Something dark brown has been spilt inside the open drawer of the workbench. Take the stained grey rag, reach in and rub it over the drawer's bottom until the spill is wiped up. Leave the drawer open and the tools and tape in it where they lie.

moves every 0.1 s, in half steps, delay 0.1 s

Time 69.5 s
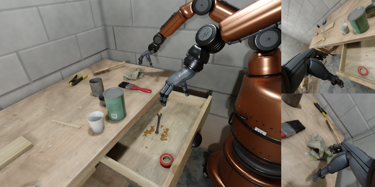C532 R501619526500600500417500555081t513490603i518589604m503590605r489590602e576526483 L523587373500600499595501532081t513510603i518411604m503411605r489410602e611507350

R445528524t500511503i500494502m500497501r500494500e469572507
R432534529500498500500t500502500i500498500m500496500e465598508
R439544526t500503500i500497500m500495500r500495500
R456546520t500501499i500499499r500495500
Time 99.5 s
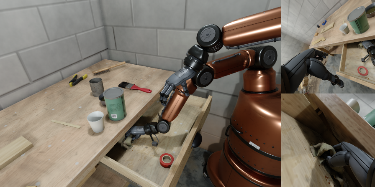C532 R472681411452588506413452510000t518546599i518560606m504554606r490551603e561592423 L523587373500600499595501532081t513510603i518411604m503411605r489410602e617525349

R530496470498486475500
R550498508498494471500
R551500537500500477500
R545504554500504487500
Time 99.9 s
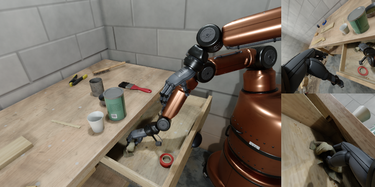C532 R478680404468595500405468501000t518546599i519559605m504554606r490551603e561584423 L523587373500600499595501532081t513510603i518411604m503411605r489410602e616525349

R541506562501506496500
R538504565500508500500
R532504559500506500500
R524504549500506500500
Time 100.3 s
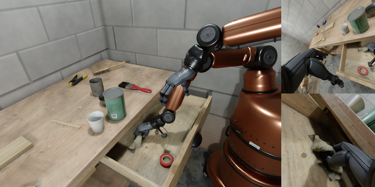C532 R488680416473596502404473505000t518546599i519559605m504554606r490551603e559576431 L523587373500600499595501532081t513510603i518411604m503411605r489410602e617525349

R515504529
hold
R501504504
hold
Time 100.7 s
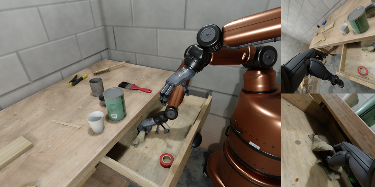C532 R491680422473596502404472508000t518546599i519559605m504554606r490551603e559574434 L523587373500600499595501532081t513510603i518411604m503411605r489410602e616525349

R498504501
R488504483500498500500
R476504464500494500500
R467504444500492500500
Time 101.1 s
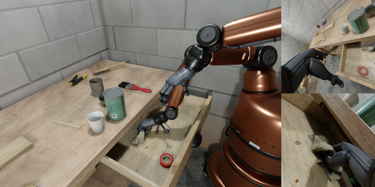C532 R490680421473596502404472507000t518545599i519559605m504554606r490551603e559575434 L523587373500600499595501532081t513510603i518411604m503411605r489410602e616525349

R458504432500490500500
R455504427501488502500
R455504427501486502500
R455506427500484506500
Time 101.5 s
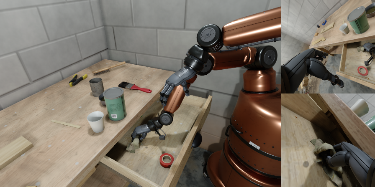C532 R482680408472596500404472500000t518545599i519559605m504554606r490551603e560581426 L523587373500600499595501532081t513510603i518411604m503411605r489410602e617525349

R455506429499482509500
R458502430497480510500
R462502429497480510500
R475500430498480507500
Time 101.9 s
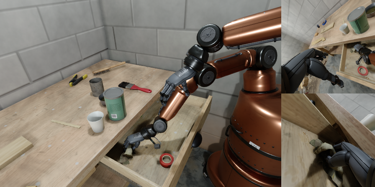C532 R472680393468595496406467488000t518546599i519559605m504554606r490551603e562592420 L523587373500600499595501532081t513510603i518411604m503411605r489410602e617525349

R492498431501480502500
R503498437502484499500
R511500443501486497500
R523500464501492491500
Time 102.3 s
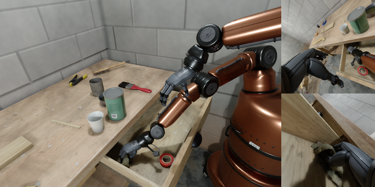C532 R470680378467594492409466475000t518546599i519559605m504554606r490551603e565602415 L523587373500600499595501532081t513510603i518411604m503411605r489410602e617525349

R536500489502498487500
R547500517504506482500
R552500539506512481500
R558492554504518482500
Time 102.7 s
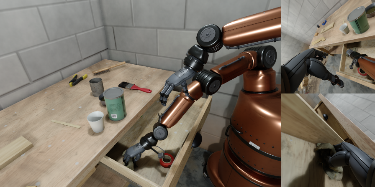C532 R477680375476597493407475473000t518545599i519559605m504554605r490551603e565594412 L523587373500600499595501532081t513510603i518411604m503411605r489410602e616525349

R558482562503522484500i498477492
R554466568504524492500e502412516
R554452572501528497500
R554448574500528500500
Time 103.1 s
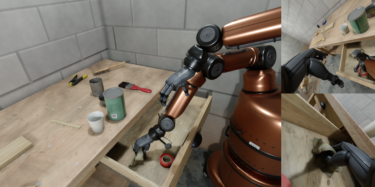C532 R490676389485599498402485488000t518545599i517559605m504553605r490551603e565575414 L523587373500600499595500532081t513510603i518411604m503411605r489410602e616525349

R552452575503526501500
R549466578502522499500
R546482581500518500500
R542496582501516502500
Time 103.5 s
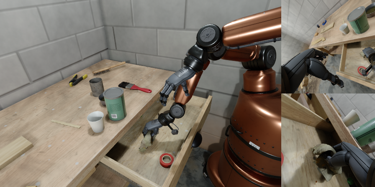C532 R501667405484599501402484507000t517545599i516559605m504553605r490551603e567558421 L523587373500600499595501532081t513510603i518411604m503411605r489410602e617525349

R540504577501512502500
R539506578500510500500
R536508576500510500500
R531518561501510502500
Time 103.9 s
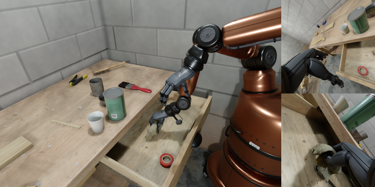C532 R510667423483599503403483517000t517545599i516559605m504553605r490551603e566554431 L523587373500600499595500532081t513510603i518411604m503411605r489410602e617525349

R522530543
R512534521
R503532509500502500500
R501530502
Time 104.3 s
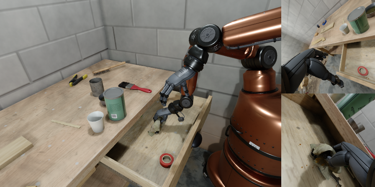C532 R515672433483598504404482521000t517545599i516559605m504553605r490551603e563557437 L523587373500600499595501532081t513510603i518411604m503411605r489410602e617525349

R500526500
R501516502
hold
hold
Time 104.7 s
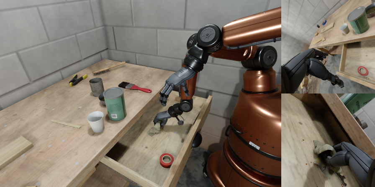C532 R515678433483598504404482522000t517545599i516559605m504553605r490551603e562562436 L523587373500600499595501532081t513510603i518411604m503411605r489410602e617525349

hold
hold
hold
hold
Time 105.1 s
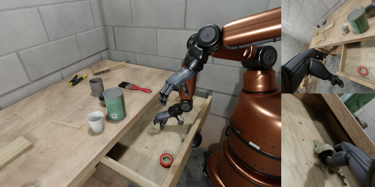C532 R515678433483598504404482522000t517545599i516559605m504553605r490551603e562562436 L523587373500600499595501532081t513510603i518411604m503411605r489410602e617525349

hold
hold
hold
hold
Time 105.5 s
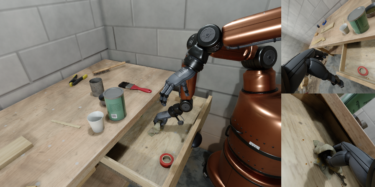C532 R515678433483598504404482522000t517545599i516559605m504553605r490551603e562562436 L523587373500600499595501532081t513510603i518411604m503411605r489410602e617525349

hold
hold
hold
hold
